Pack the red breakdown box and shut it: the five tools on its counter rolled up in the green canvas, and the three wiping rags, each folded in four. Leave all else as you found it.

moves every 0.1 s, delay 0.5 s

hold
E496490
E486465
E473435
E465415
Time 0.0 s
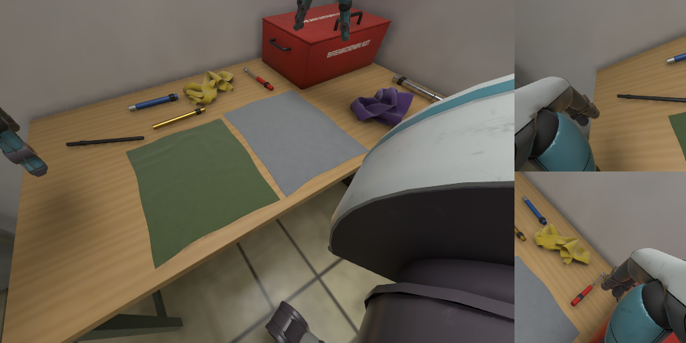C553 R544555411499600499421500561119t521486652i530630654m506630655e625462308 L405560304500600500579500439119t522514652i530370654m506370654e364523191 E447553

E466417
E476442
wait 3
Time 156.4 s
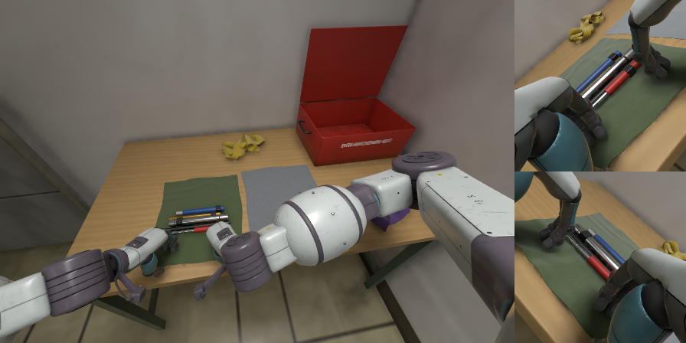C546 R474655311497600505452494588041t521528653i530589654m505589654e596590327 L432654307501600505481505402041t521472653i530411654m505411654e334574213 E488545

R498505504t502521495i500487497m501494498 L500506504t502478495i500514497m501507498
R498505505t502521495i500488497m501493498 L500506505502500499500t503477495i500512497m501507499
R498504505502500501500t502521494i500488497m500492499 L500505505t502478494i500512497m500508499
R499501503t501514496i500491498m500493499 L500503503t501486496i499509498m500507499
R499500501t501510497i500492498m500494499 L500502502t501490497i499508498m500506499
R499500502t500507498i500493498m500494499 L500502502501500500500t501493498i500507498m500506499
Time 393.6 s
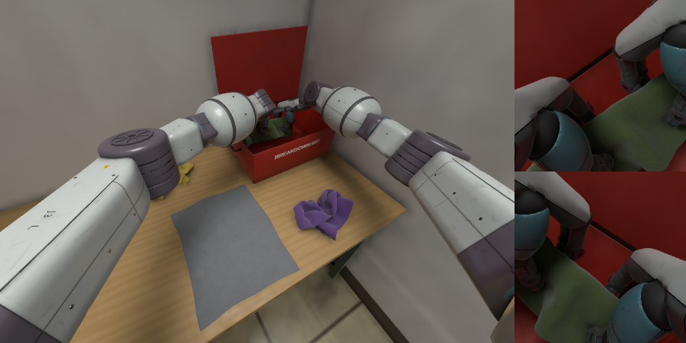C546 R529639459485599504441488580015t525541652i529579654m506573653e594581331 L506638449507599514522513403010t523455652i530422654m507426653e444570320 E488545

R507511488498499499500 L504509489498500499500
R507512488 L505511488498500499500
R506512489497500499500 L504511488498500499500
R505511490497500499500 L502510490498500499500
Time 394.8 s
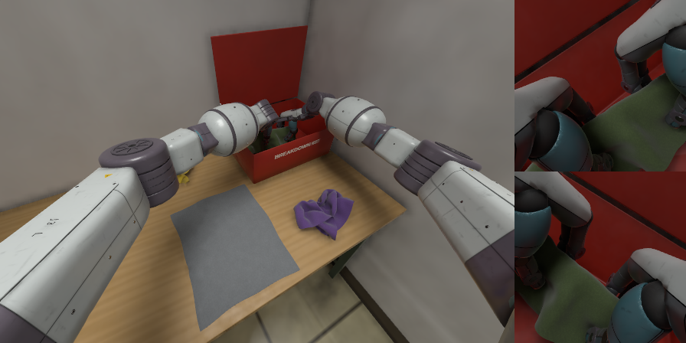C546 R533648451487599499441493580015t525541652i529579654m506573653e599584327 L510646442509599509522507403010t523455652i530422654m507426652e443575318 E488545

R497503507493500495500 L494504507493500497500e535496500
R497502509493500495500 L495502506494500497500e542493499
R496503507493500496500 L495502504496500498500e544491498
R497502504495500497500e445480511 L495501502498500499500e533492497
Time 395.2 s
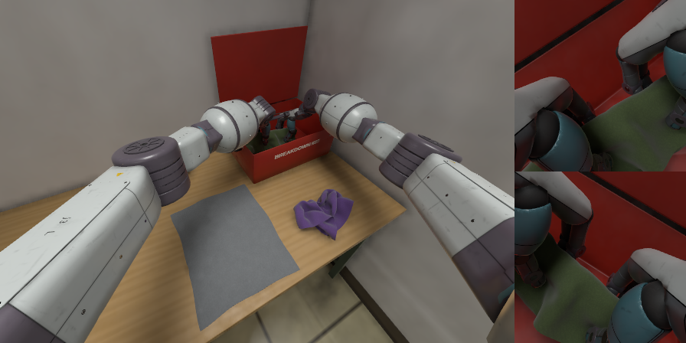C546 R532650453491599490440503580014t525542652i529579654m506573653e591583332 L509649443513599500523497403009t523454651i530422654m507426652e449575319 E488545

R498501501e460486507 L496501501e519495499
Re478493503 Le507499500
Re489497502 Le501500500
Re497500501 Le498501501
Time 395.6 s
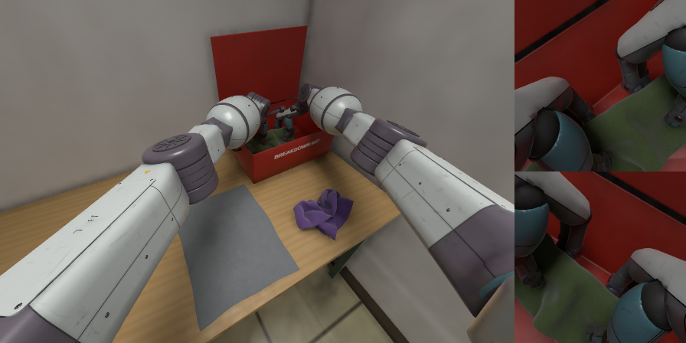C546 R531652456495598479441514580014t525542652i529579654m506573653e573577338 L508650446518598490522486403009t524454651i530422654m507427652e463573319 E488545

R500501500e499501501 Le498501501
Re500501501 Le498501501
Re500501501 Le498501501
Re500501501 Le498501501
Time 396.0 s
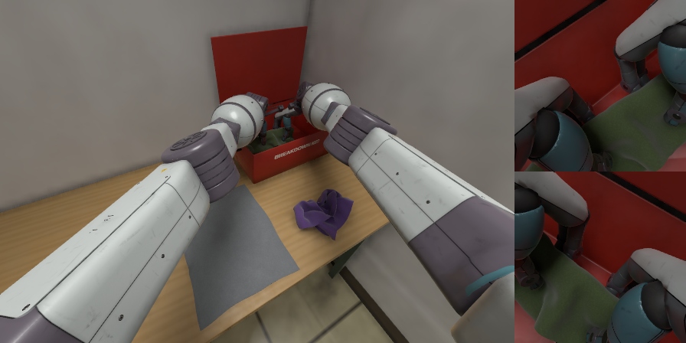C546 R530652456497597476441517579014t525542652i529579654m506574653e557571341 L508651446518598489522485404008t524454651i530422654m507427652e473570318 E488545

Re500501501 Le497501501
Re500501501 Le497501501
R500501499 L497500500e502500500
Re503502500 Le502500500
Rt499518494i500485496m500497499e507504499 L498502500500500500500t500485495i499514496m499501500e494503501
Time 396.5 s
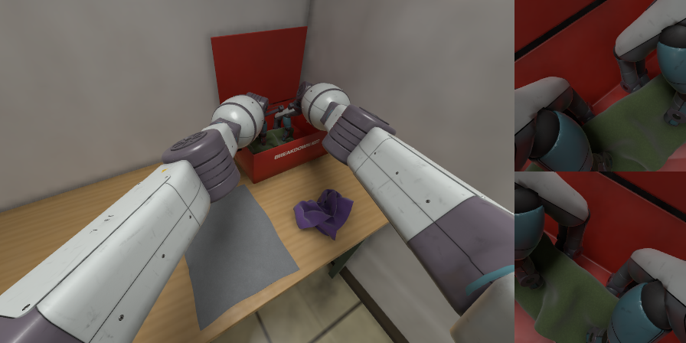C546 R530652457497597477441517579014t525542652i529579654m506574653e556571341 L508651446518598489522485404008t524454651i530422654m507427652e474570318 E488545

Rt498502499i500498499m500508501 Lt499501500i500501499m499492502e483509502
R501500499t497485501i501512500m500516501 L498502500t498520502i500487500m499483502
Rt497478501i501516500m500520501 L499500500t498526502i500482500m500479502
R500498499501500501500t498478501i501516500m500515501 L500498499501500499500t498526501i500482500
R499498499t499489500 Lt499513500i500492500
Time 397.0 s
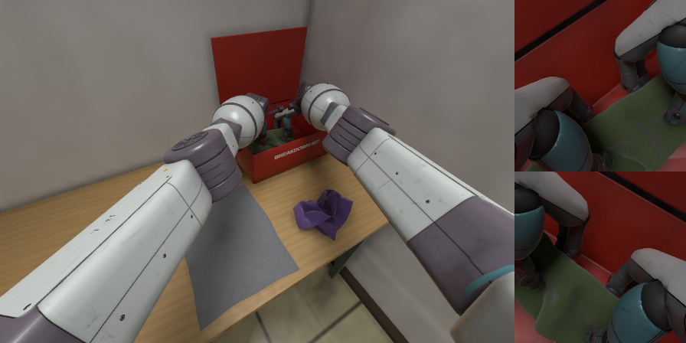C546 R530652457497597477441517579014t525542652i529579654m506574653e556571341 L508651446518598489522485404008t524454651i530422654m507427652e474570318 E488545

R500499499t500497500i500504500 L499501499501500500500t500503500
Rt500501500 L502499500i500502500
R501500499501500501500i499499500
R501500499i500498500 L501499499501500500500t500499500i500502500
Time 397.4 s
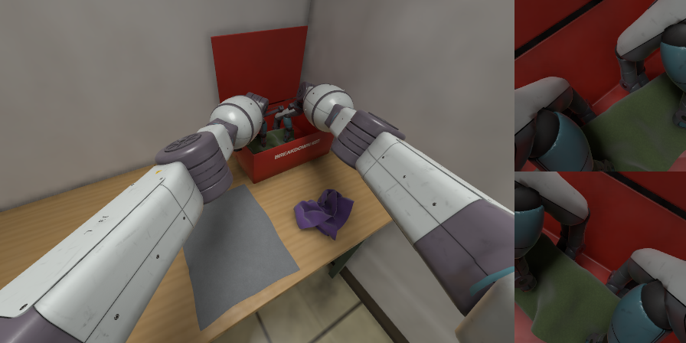C546 R531652456498597477441518579039t522529653i530590654m506589654e562573340 L507651446518598489522485404038t522470653i530411654m506411654e470572318 E488545

R502499499i500497500
L500499499
R499498499i500498500 L499499499
R500499499501500501500 L500499499501500500500
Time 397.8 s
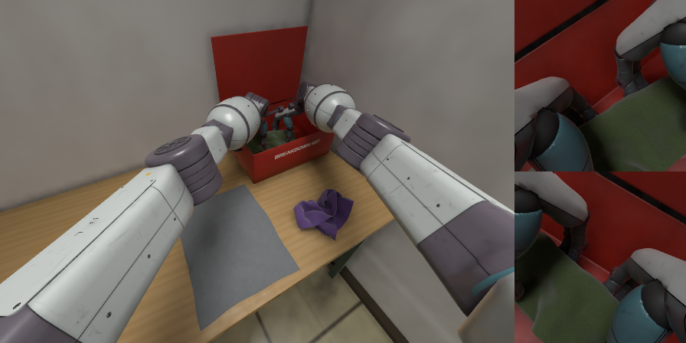C546 R530651456497597477441517579058t521519653i530599655m506596655e565575340 L507651446518598490522486404058t521481653i530402654m506404655e465574318 E488545

R501496499502500501500t500499500m500501500 L501496499t500501500i500499500m500499500e490499500
R502492498502501502500 L501492498502499501500e483498501
R502488497503501502500i500501500m500501500 L501487498503499501500i500499500m500499500e478498501
R502488496503500502500m500501500 L501488496504499501500i500499500e476500501
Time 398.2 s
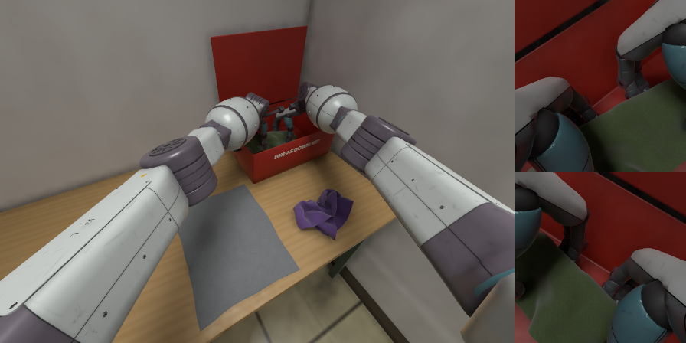C546 R531651456496598478441516579057t521519653i530597655m506596655e568576339 L508650445518598491522487403056t521481653i530404654m506404655e462574318 E488545

R501487497503500503500t500499500i500502500m500502500 L502488496504500500500t500501500i500499500m500499500
R501486498503501503500 L502487497503500501500
R503489496503501503500t500498500i500502500 L501489497503500501500t500502500i500499500m500498500
R502488496503500503500i500501500 L502488497503500501500
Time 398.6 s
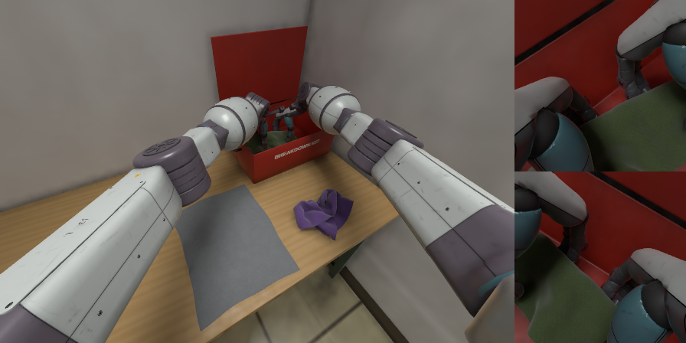C546 R531650455495598480441513580057t521519653i530596655m506597655e573577338 L508649445517598493523489403057t521481653i530403654m506403655e457575319 E488545

R503484496503500502500 L502485496503499500500
R502479495502500502500 L503479494503499500500
R504474493502501502500e524493494 L503474493503499501500
R504473492502501503500e525493493 L503473493503500501500
